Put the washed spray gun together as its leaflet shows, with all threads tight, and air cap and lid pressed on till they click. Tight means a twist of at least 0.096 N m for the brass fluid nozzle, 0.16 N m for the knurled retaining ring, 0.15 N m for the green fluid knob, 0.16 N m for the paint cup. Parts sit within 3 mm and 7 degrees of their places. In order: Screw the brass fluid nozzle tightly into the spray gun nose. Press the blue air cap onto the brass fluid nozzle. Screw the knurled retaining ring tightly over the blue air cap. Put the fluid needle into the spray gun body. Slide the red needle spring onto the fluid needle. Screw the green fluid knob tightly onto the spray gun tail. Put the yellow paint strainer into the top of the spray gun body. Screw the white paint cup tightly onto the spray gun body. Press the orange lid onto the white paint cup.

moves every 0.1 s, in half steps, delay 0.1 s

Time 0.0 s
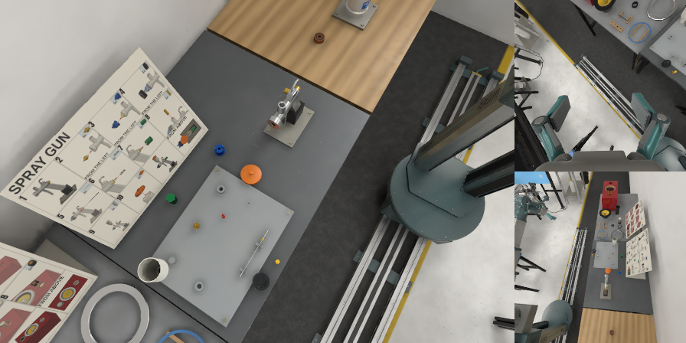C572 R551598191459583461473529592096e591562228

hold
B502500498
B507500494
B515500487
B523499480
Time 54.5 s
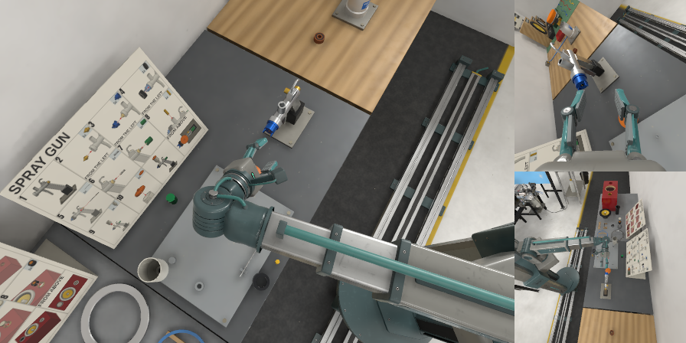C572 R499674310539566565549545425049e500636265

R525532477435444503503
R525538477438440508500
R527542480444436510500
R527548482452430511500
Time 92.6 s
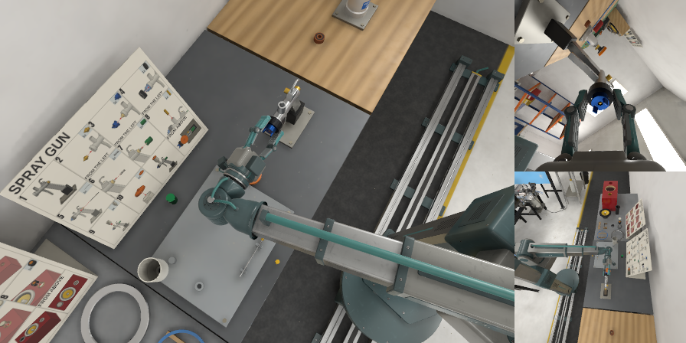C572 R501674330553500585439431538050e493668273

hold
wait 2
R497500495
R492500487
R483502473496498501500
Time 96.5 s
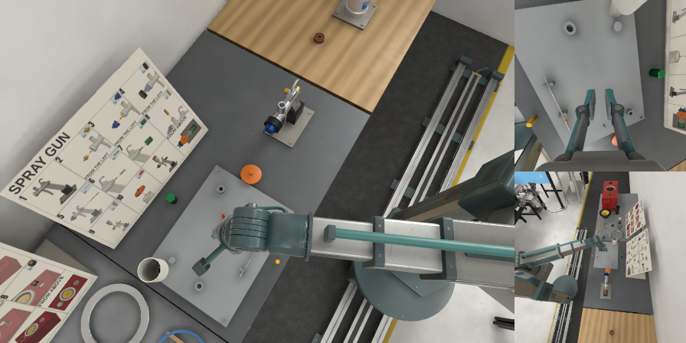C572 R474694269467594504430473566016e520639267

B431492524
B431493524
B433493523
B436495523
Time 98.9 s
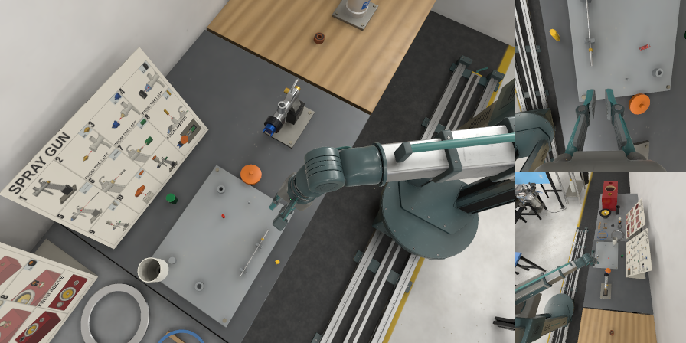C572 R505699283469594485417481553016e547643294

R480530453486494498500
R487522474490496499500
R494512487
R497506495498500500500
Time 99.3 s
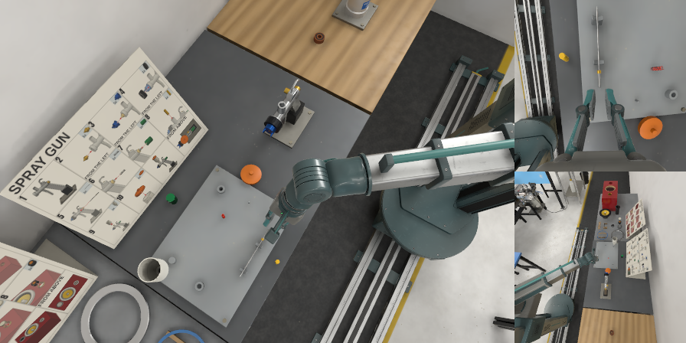C572 R503703276471593478415486551016e544647292

R500502500
hold
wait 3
R498504498
R496510497
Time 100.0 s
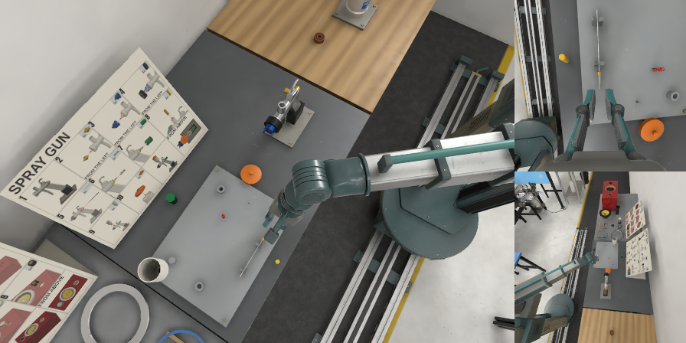C572 R503703276471593478415486552016e544647292

R493520493
R491526493
R491528493
R493524495
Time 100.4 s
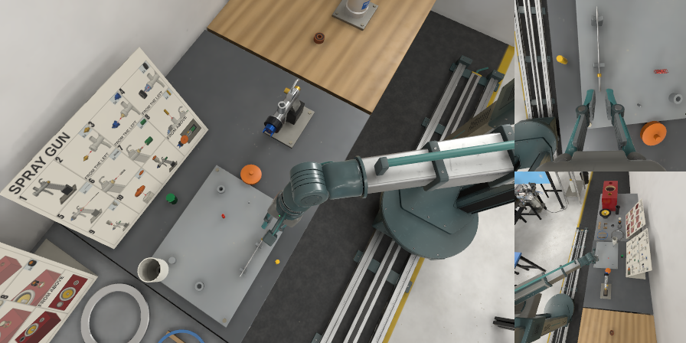C572 R501706275471593478415486552016e542651291

R495514495
R498508498
hold
R500502500500500500484
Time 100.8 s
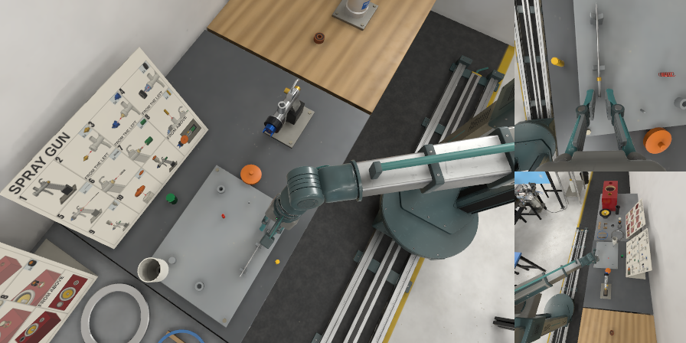C572 R501709275471593478415486552016e542652290

hold
hold
hold
hold
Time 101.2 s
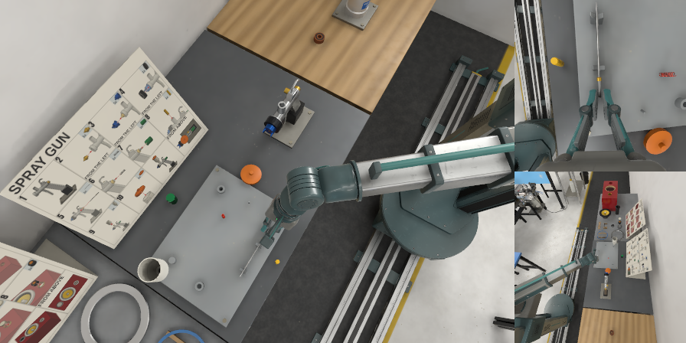C572 R501709274471593478415486552004e541652290

hold
hold
hold
R500492500
R504482501500502500500
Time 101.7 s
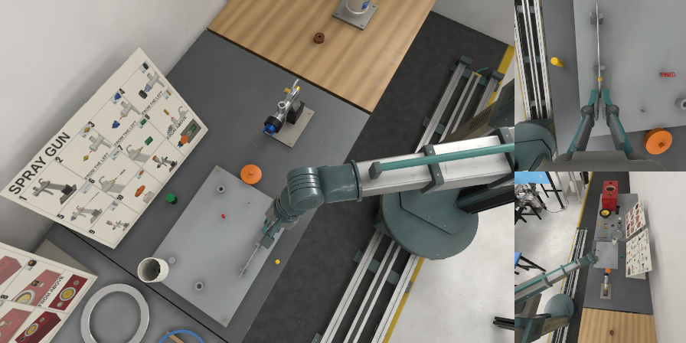C572 R501709275471593478415486552004e541652290

R514464504504502501500
R525448510508504501500
R543432526514506502500
R560424545518506502500
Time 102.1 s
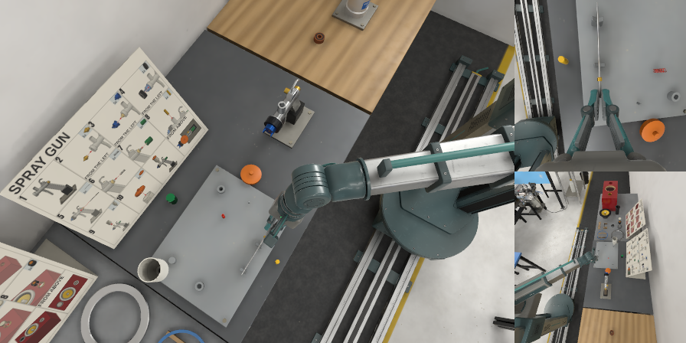C572 R504701276470594482417484553004e546645290

R575424571520508503500
R582432594520508503500
R581442612516506502500
R576450624512504500500
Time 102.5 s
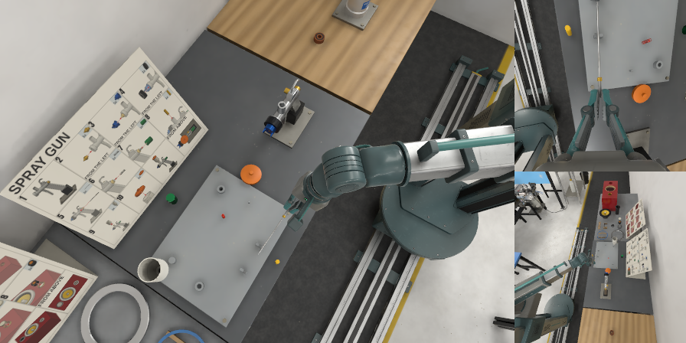C572 R518689291468595494419476554004e561634297

R573458631
R568464637506502499500
R565470640
R561474642506502499500
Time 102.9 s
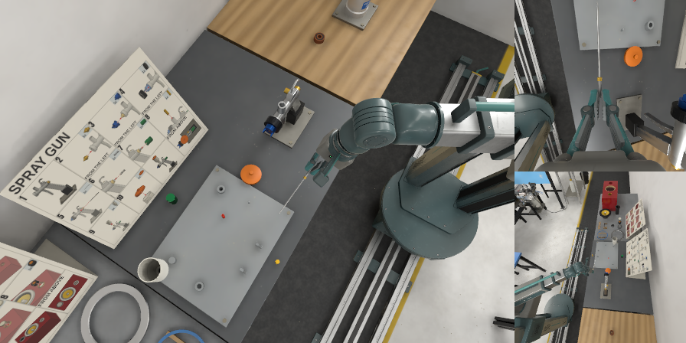C572 R530682314468595497420475554004e573628314

R557476645
R555478645
R550478648504500499500
R548480648506502497500
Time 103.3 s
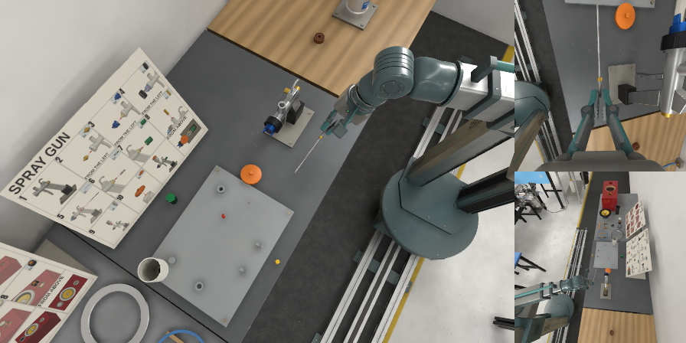C572 R539678340469595499420474554004e581625334

R544482651
R538484651
R529484653502500498500
R518486650500498500500
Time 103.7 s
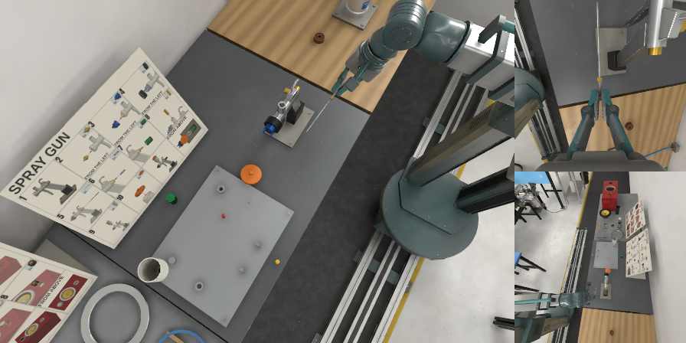C572 R547674369470595501420474554004e586622354

R499488639490494501500
R479490620480492501500
R463490590473490502500
R456494558471490502500
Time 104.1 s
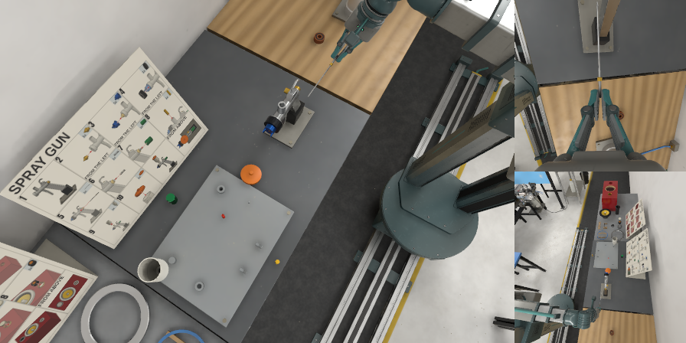C572 R544673388469595491418478553004e582621378

R460496527477492503500
R471498506
R484498498494498501500
R493500495
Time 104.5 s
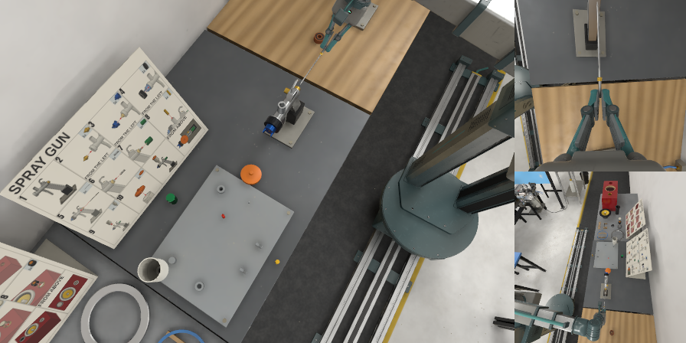C572 R539672391469593480416483552004e576621387

hold
hold
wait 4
R498500498
R497500494
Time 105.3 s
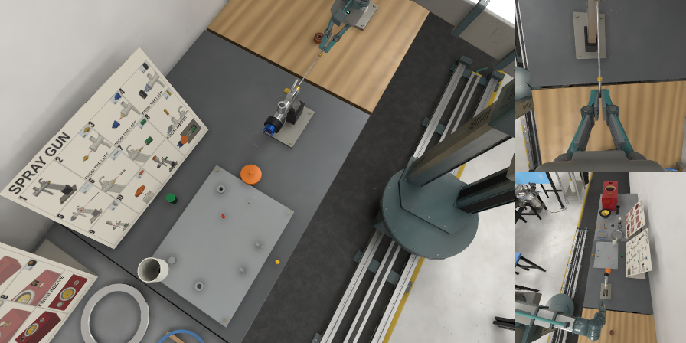C572 R538672390469593480416483552004e576621387

R495500491
R495500489
R493500489
R494500487
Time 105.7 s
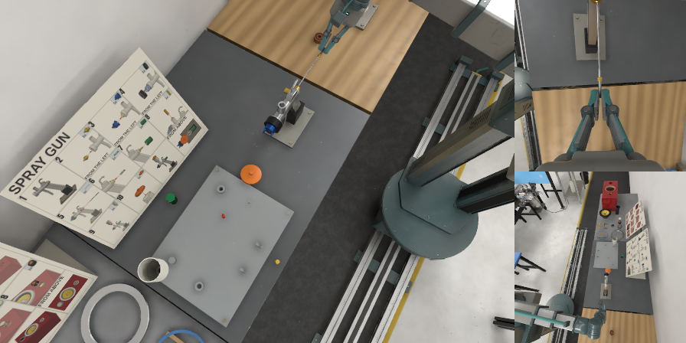C572 R537672389469593480416483552004e575621386

R492500487
R493500489
R493500489
R493500489
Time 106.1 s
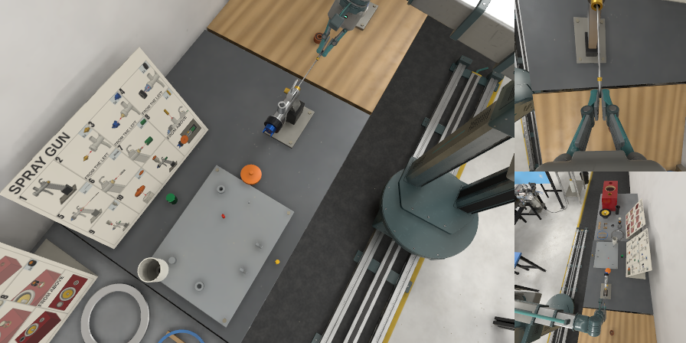C572 R536672387469593480416483552004e574621384

R493500489
R493500489
R491500489
R491500489
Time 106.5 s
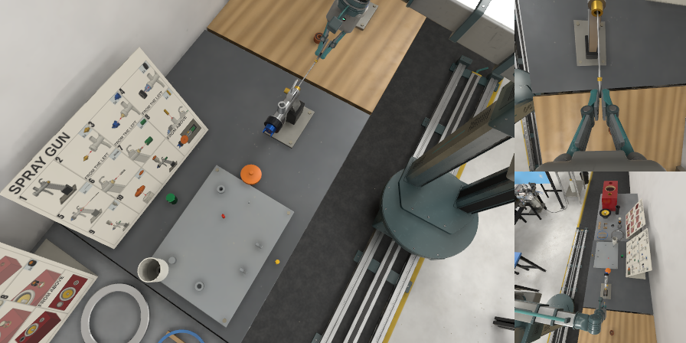C572 R535672385469593480416483552004e573621382

R491500489
R493500489
R493500489
R495500491
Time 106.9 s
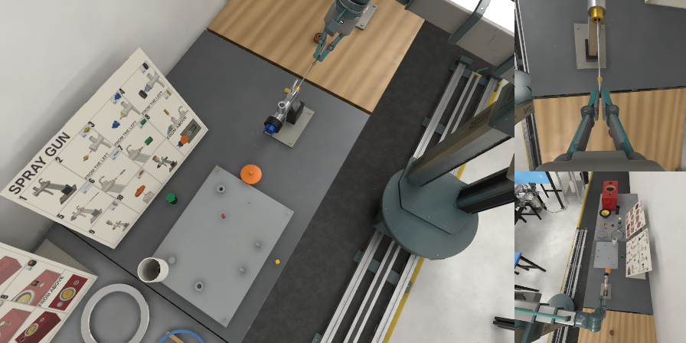C572 R534672383469593480416483552004e572621380

R495500493
hold
R498500498
hold
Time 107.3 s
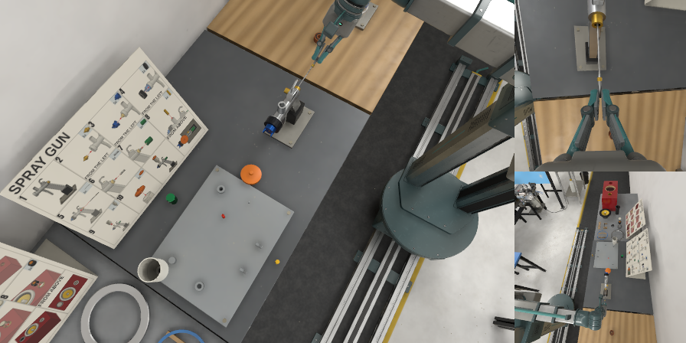C572 R533672382469593480416483552004e572621380

hold
R497500494
R492500487
R483500473
R477500462
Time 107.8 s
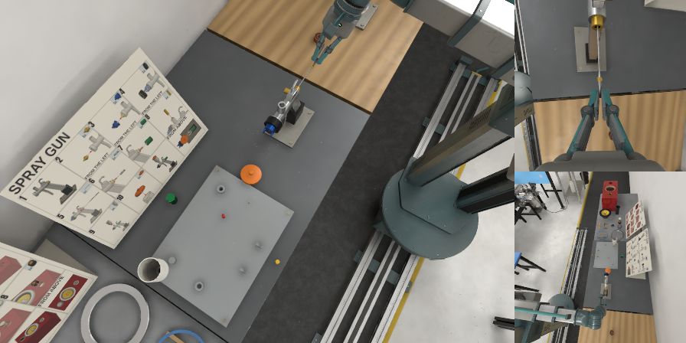C572 R532672380469593480416483552004e571621378

R472500456
R470500451
R470500451
R470500451
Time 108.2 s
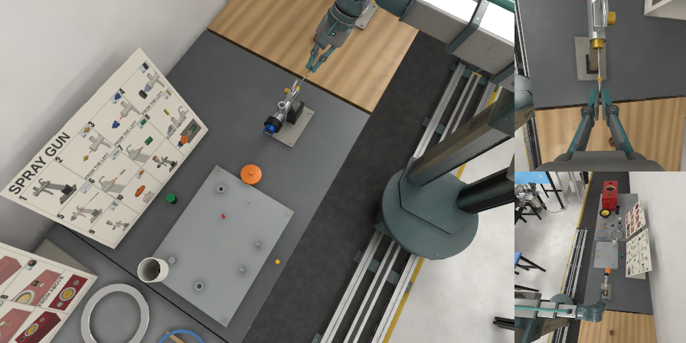C572 R527672373469593480416483552004e566621371

R474498456
R477500462
R482500471
R485500478
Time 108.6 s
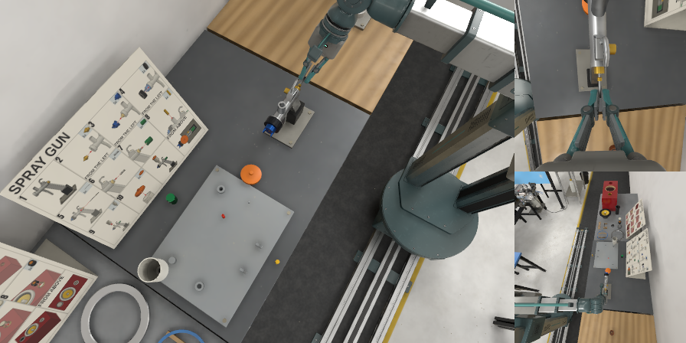C572 R523672365469593480416483552004e563621365

R488500482
R492500487
R495500491
hold
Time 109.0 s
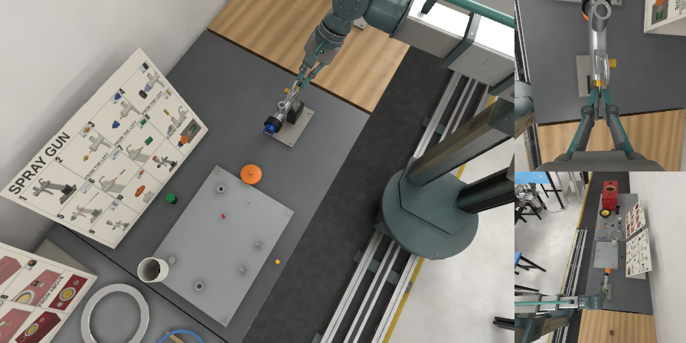C572 R521672362469593480416483552004e561621363

R498500498
hold
hold
R498500498500500500514
R498500498500500500510
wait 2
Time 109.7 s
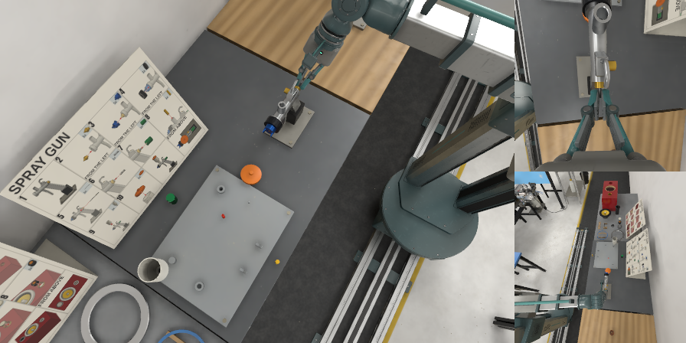C572 R521672362469593480416483552008e561621363

hold
hold
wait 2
R505498505
R513492510500502500500
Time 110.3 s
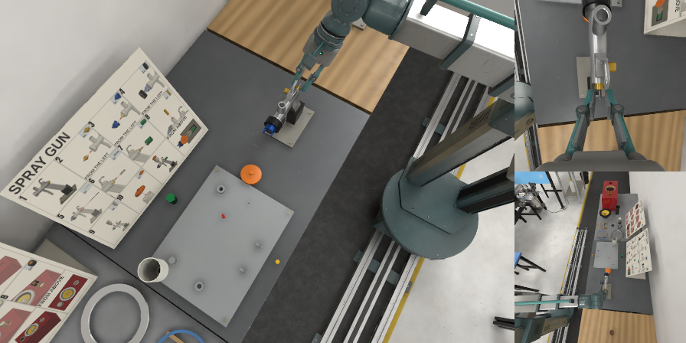C572 R521672362469593480416483552016e561621363

R525478510504508501500
R536464501508514499500
R540446475514522498500
R533438448518528499504
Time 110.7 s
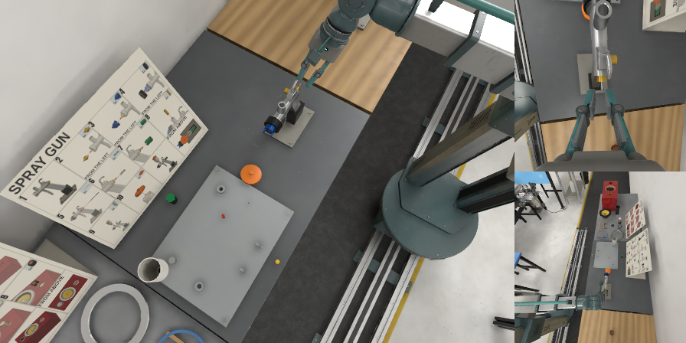C572 R525668363468593484419482556016e567616360

R514440413516532498500
R491452388510532499500
R466472370502528500500
R449490362496522501500
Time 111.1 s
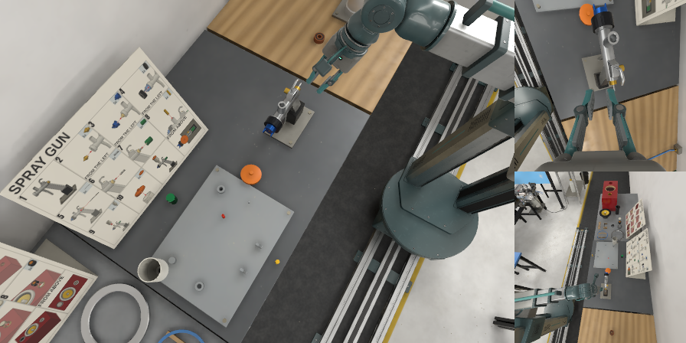C572 R526658345467594499432477569020e569609339

R437506360494518503500
R428518363492516503500
R421528368490514503503
R417538373490514503500
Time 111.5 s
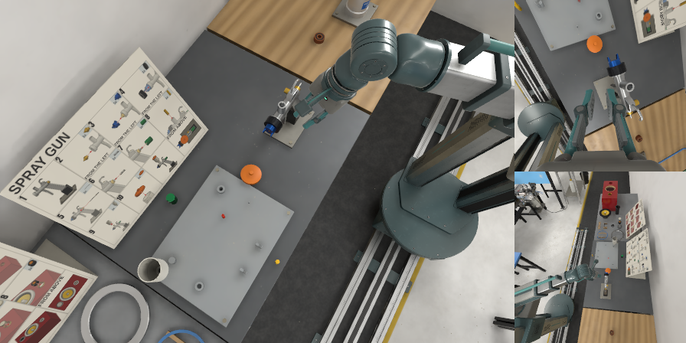C572 R516659323466594499439479576020e558610319

R414550379490514503500
R411558385488514502500
R408568394486512500496
R406578406484512500500
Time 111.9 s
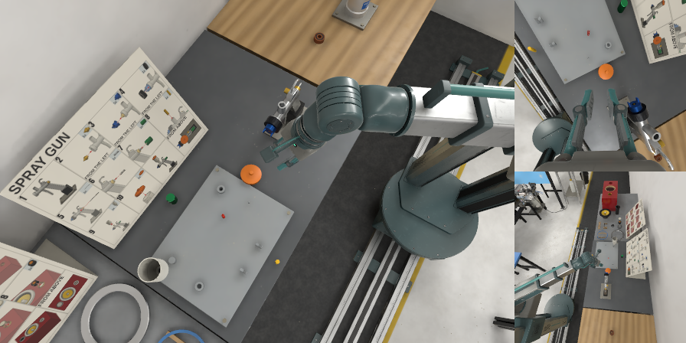C572 R501668302465594496446483582023e544618303

R406592420480510499500
R408600433480510499500
R414604452480508499500
R422602467482508500500
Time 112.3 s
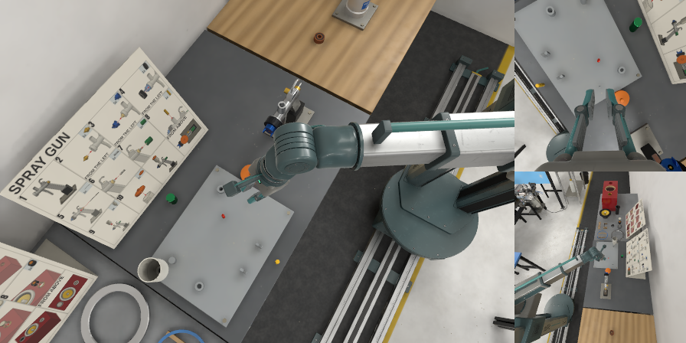C572 R483686287465593487452494587019e528633296

R440588482486506500500
R457568490490506501500
R474542496
R486524498498502500500
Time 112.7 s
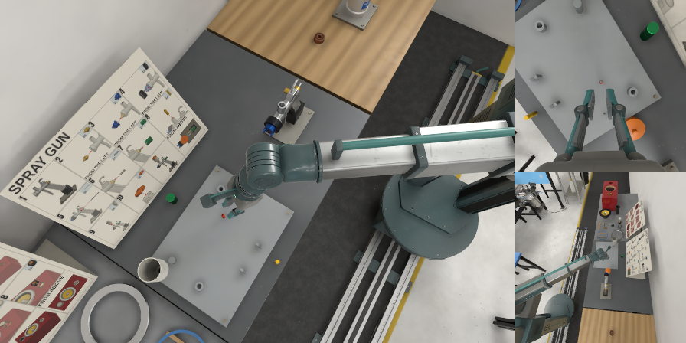C572 R475698285465592483455500589019e519645296

hold
hold
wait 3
R498506500
R496512497500498500500
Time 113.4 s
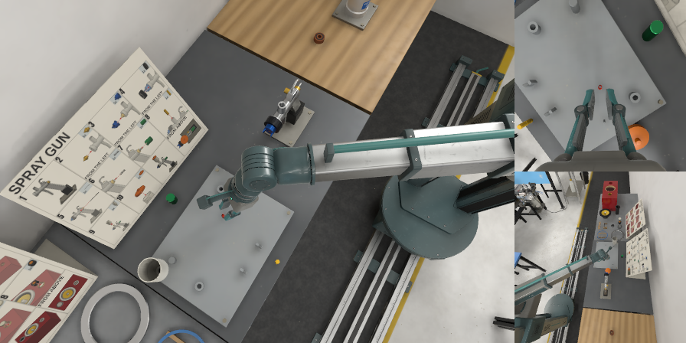C572 R474700285465592482455500589019e518646296

R492522497
R491528495500496500500
R489530494
R491526495
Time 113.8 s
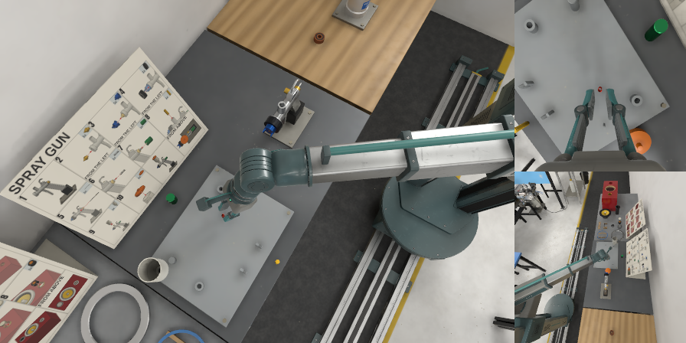C572 R472704284465592482454500589019e517650296

R492518497
R496510497
hold
hold
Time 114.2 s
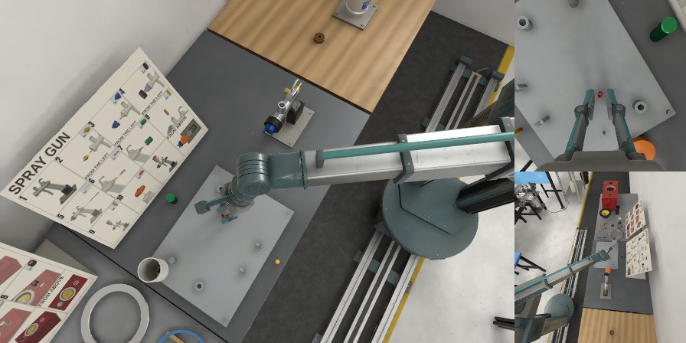C572 R471707283465592482453500588019e516652296

R500500500500500500488
hold
hold
hold
hold
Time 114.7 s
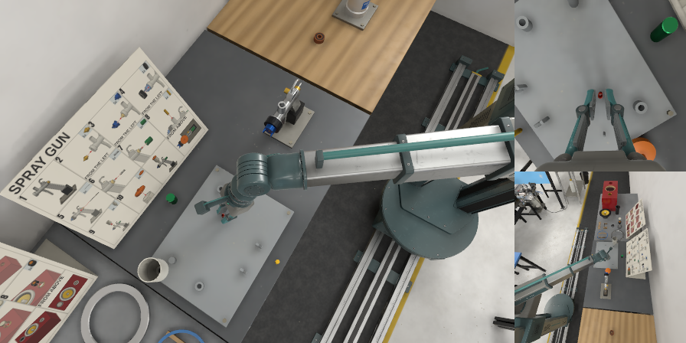C572 R471707283465592482453500588008e516652296

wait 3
R500494500
R502484500498502500500
R508464501496504499500
R518444502492508499500
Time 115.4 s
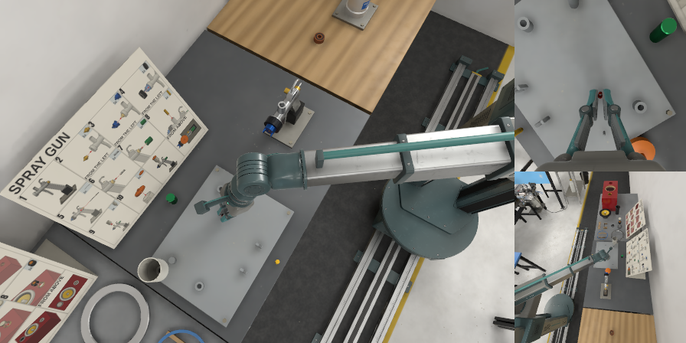C572 R471705284465592481454501589008e516650296

R533422507488516496500
R548406515485524494500
R566400531481530491500
R578402549479534493500
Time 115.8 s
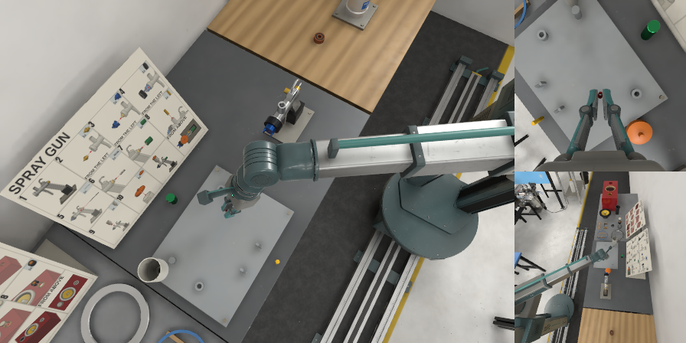C572 R477692285465591478463508593008e524637300

R588412567475532492500
R594424580469530494500
R594438594463526493500
R595448602456522496500
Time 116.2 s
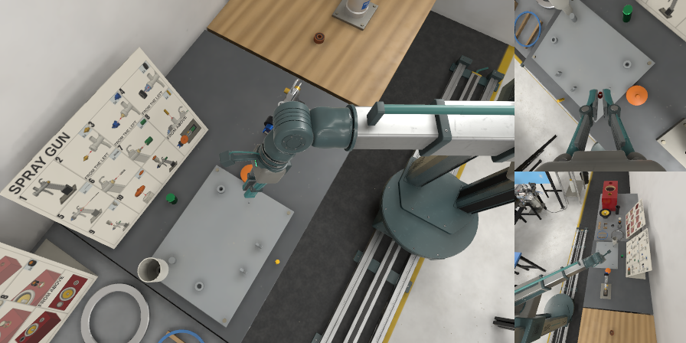C572 R495676299464588469484527595008e540626316

R592458608452518497500
R592464610448516499500
R589470613450516499500
R587478617451516501500
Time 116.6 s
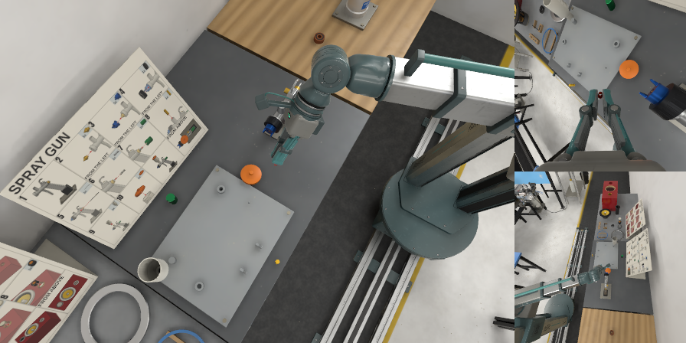C572 R509669316462578450494551586008e557626341

R584484621455518502500
R582488624459520502500
R579492626462522501500
R577498628461522503500
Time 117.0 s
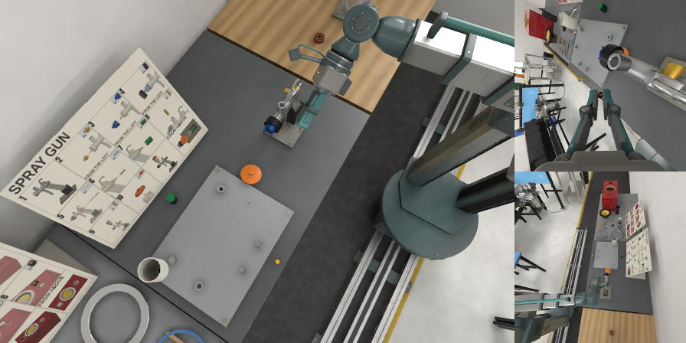C572 R523666337454562436502572569008e574632365

R571504629459524504500
R563508630457528506500
R546516621450532509500
R527522609446534513500
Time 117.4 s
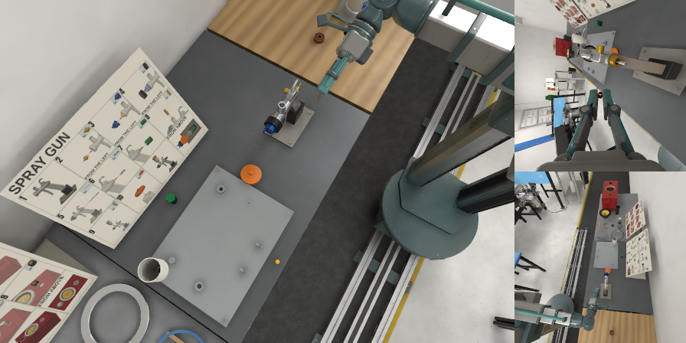C572 R535667359442543431508587548008e590642386

R497528580443536516500
R470530552445536519500
R453528518453532518500
R446524495464526515500
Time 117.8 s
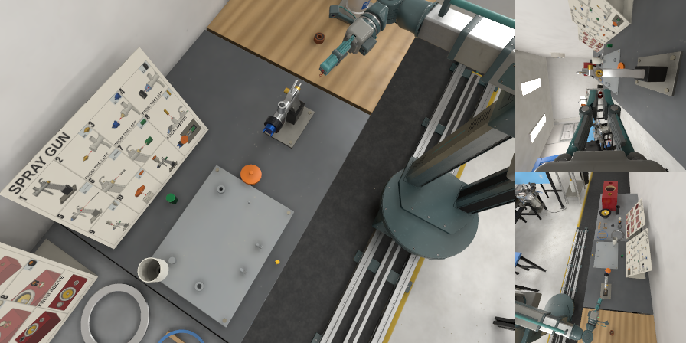C572 R535671373425514435506599514008e595660392

R456516484478516511500
R470510482487510506500
R485504490
hold
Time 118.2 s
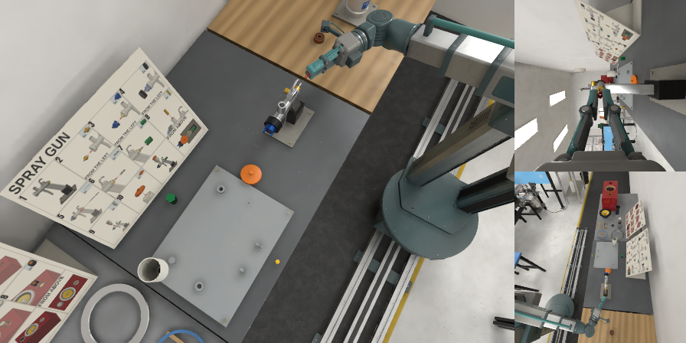C572 R527674371419500442500600500008e592667388

R498500498
hold
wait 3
R500500498
R499500496
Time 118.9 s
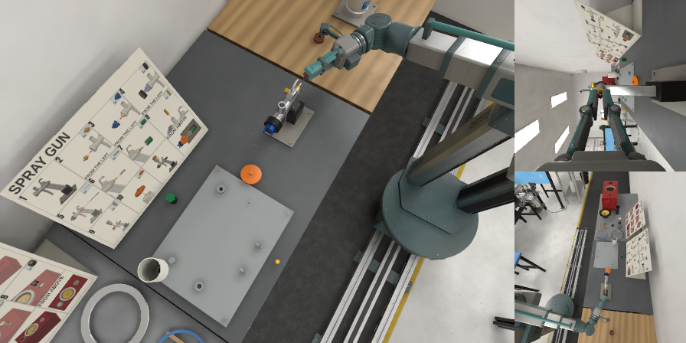C572 R527674370418500442500600500008e592667387

R497500494
R495498491500498500500
R495498491
R495500491
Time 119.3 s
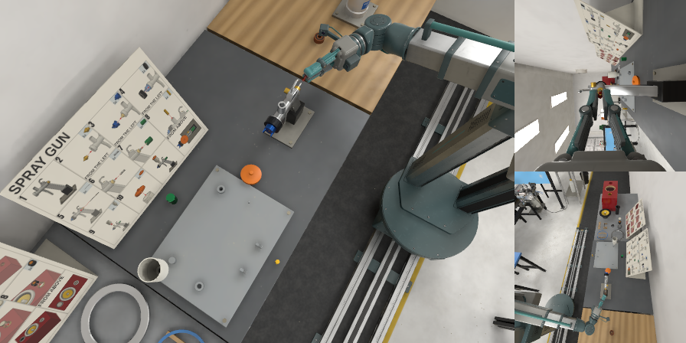C572 R526674368419500442500600500008e591667386

R495500493
R497500495
R497500495
hold
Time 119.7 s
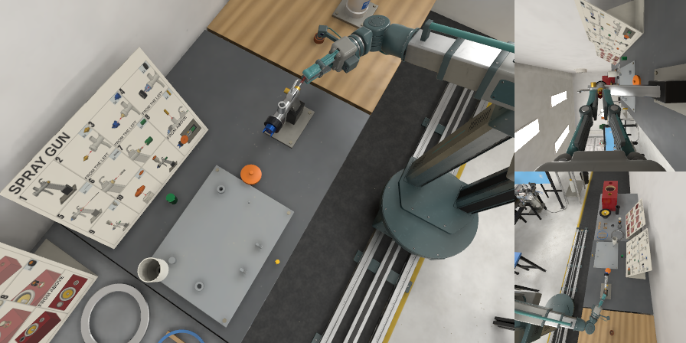C572 R526674368419500441500600500008e590667386

R497500495
R497500494
R495500491
R495500491
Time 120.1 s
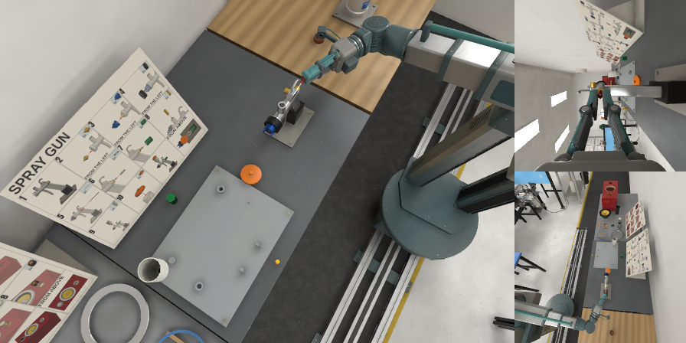C572 R525674366419500441500600500008e590667385

R493500489
R493500489
R493500489
R495500491
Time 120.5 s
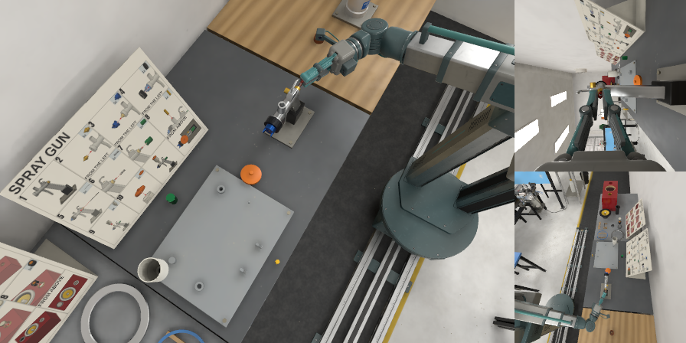C572 R524674365419500441500600500008e589667383

R495500493
R497500495
R497500495
hold
